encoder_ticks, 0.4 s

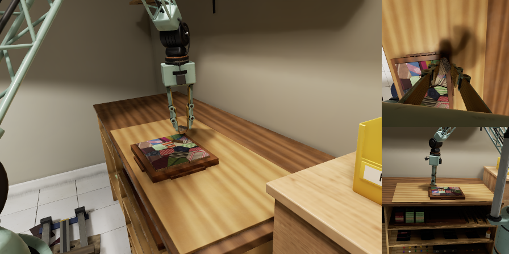R joints -43 38 101 0 41 -35, 600 537 889, 1 1 -100, 98 -22 1, 39. Torso joints 35. Base. Camera 234 -412 1230, 37 87 -33, 91 -41 -7
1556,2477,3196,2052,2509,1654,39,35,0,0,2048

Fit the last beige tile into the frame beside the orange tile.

1565,2438,3296,2048,2459,1524,30,35,0,0,2048
